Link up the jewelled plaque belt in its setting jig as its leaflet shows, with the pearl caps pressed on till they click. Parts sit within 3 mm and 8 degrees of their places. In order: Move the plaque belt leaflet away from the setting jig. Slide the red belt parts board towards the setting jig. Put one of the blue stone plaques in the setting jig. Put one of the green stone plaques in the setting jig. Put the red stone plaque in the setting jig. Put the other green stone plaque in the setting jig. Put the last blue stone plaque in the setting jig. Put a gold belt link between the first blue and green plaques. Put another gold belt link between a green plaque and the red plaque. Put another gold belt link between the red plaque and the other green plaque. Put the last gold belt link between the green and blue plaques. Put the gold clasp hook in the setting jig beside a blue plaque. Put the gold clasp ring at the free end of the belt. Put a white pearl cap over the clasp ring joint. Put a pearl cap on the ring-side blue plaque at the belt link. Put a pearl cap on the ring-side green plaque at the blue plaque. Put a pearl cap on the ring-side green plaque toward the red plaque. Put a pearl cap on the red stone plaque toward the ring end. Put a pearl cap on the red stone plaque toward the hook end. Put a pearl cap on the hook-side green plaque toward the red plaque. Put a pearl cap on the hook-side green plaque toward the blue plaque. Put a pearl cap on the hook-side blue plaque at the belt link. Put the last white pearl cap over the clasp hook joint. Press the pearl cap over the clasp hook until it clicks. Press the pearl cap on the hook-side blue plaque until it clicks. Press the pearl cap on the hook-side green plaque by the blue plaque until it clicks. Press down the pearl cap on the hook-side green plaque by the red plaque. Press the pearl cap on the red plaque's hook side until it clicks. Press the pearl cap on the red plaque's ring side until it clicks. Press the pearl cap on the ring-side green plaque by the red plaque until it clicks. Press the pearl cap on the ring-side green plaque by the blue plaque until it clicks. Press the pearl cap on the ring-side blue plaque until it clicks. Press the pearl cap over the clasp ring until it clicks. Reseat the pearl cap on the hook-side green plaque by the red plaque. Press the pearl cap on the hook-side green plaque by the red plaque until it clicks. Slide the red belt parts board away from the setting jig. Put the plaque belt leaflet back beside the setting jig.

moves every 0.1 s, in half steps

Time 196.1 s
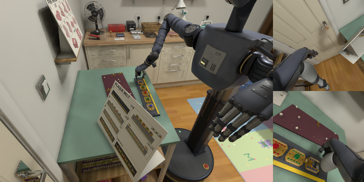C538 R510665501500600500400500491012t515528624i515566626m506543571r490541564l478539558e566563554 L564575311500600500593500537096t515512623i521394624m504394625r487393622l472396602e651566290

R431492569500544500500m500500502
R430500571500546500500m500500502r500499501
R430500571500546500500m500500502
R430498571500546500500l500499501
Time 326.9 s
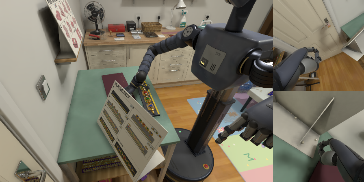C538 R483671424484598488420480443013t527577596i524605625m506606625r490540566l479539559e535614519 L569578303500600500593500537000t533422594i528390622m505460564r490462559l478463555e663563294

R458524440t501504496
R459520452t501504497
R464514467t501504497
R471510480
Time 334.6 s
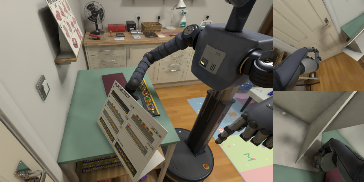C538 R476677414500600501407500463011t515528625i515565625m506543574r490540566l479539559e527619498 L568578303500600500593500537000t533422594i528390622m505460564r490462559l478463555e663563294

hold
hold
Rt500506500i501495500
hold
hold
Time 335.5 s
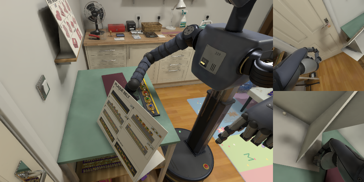C538 R476677414500600500407500463002t515534625i516559626m506543574r490540566l479539559e527619498 L569578303500600500593500537000t533422594i528390621m505460564r490462559l478463555e663563294

Rt501508497i501493497m500500498r500500498l500501499
Rt502513496i502489496m500500497r500500497l500500497
Ri502489496
R499488504m500500497r500500497l501500497
R496464509t501512496m500500497r500500497
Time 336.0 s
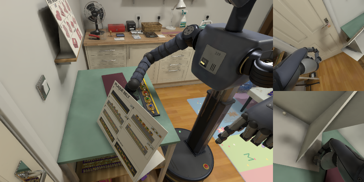C538 R476676414500600501407500463000t515536625i516558625m506544571r490540563l479539556e527619498 L569578303500600500593500537000t533422594i528390621m505460564r490462559l478463555e663563294

R502446518m500500497l501501498
R518444533m500500497r500500497l500500498
R540458540
R562476541m500500497r499500497l500500498e517484556
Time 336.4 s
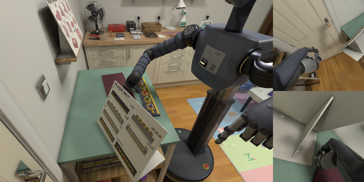C538 R479666420499600500407500463000t515536624i516558625m506544568r491540560l479539554e528615506 L568578303500600500593500537000t533422594i528390621m505460564r490462559l478463555e663563294

R576490538e522488554
R580496536m500500497r500501498l500501498
R584498537
R589500542
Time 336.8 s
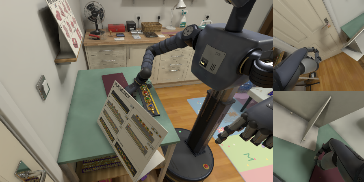C538 R496664428499600500407499463000t515536624i516558625m507544565r490541557l479540552e533613517 L568578303500600500593500537000t533422594i528390622m505460564r490462559l478463555e663563294

R594502545m500501498r499501499l500501499
R596502544
R594504543e533484546
R589508542r500502499l500501500
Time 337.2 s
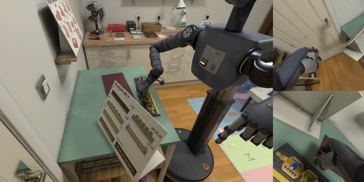C538 R514664436499600500407499463001t515536624i516558625m507545563r490541557l478541551e541611528 L568578303500600500593500537000t533422594i528390621m505460564r490462559l478463555e663563294

R571520533
R541532519
R518532506
hold
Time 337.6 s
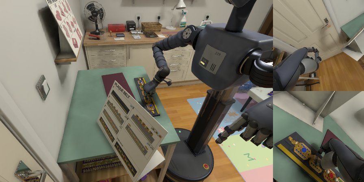C538 R527670442499600500407500463001t515536624i516558625m507545563r490543556l478542551e547611532 L569578303500600500593500537000t533422594i528390622m505460564r490462559l478463555e663563294

hold
hold
hold
R500502498
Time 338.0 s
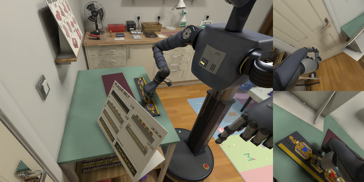C538 R527670442500600500407500463001t515536624i516558625m507545563r490543556l478542551e547611532 L569578303500600500593500537000t533422594i528390621m505460564r490462559l478463555e663563294

R499504496
R500506498
R500506500
R500508500
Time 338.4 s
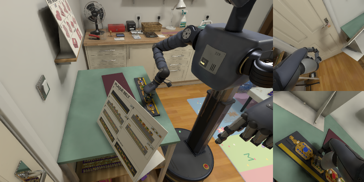C538 R527672441500600500407500463001t515536624i516558625m507545563r490543556l478542551e547612531 L568578303500600500593500537000t533422594i528390622m505460564r490462559l478463555e663563294

R500510500
hold
hold
hold
Rt501506498i501494498
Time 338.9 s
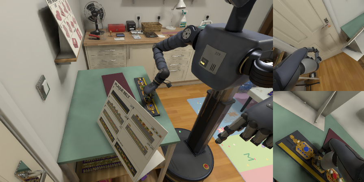C538 R527673441500600500407500463001t514535624i516558625m507545563r490543556l478542551e547612531 L568578303500600500593500537000t533422594i528390622m505460564r490462559l478463555e663563294

Rt500501500i500501500
Rt500499500i500502500
Rt500498500i499503500
Rt500497500i499503500
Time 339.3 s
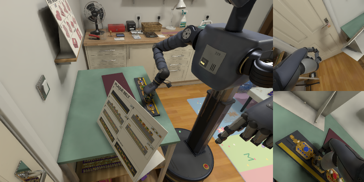C538 R527673441500600500407500463004t514534625i516560625m507545563r490543556l478542551e547612531 L568578303500600500593500537000t533422594i528390621m505460564r490462559l478463555e663563294

Rt500494500i499505500m500500502r500499502l500499501
Rt501495500m500497504r500497503l500500503
Rt501497500m500500505r500498506l500499503
Rm500498506r500499504l501498506
